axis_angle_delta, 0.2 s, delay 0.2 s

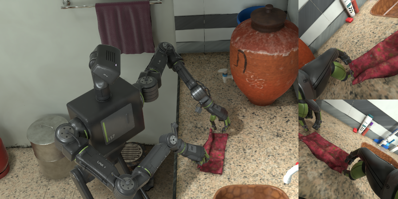R 321 261 922, -5 22 -98, 73 67 11, 23, tips 15 28 125, 24 66 126, 6 66 125, -10 40 66, -22 40 59. L 242 486 918, 3 -4 -100, -84 -55 0, 25, tips 15 -27 124, 24 -67 125, 6 -67 125, -10 -40 66, -22 -39 60. Camera 1301 -689 2413, -63 46 -63, 65 76 -10

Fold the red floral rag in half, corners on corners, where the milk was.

right position: -0.4 1.1 -0.3; rotation: -0.86 0.46 -0.19 4.3; gripper: 3.2; thumb: 0.0 -0.5 0.0; index: 0.0 0.4 0.0; middle: 0.0 0.4 0.0; ring: 0.0 0.0 0.0; little: 0.0 0.0 -0.1
left position: -3.2 -1.3 0.9; rotation: -0.85 -0.40 0.35 2.6; gripper: 3.0; thumb: 0.0 0.3 0.0; index: 0.0 -0.2 0.0; middle: 0.0 -0.2 0.0; ring: 0.0 0.0 0.0; little: 0.0 0.0 0.0
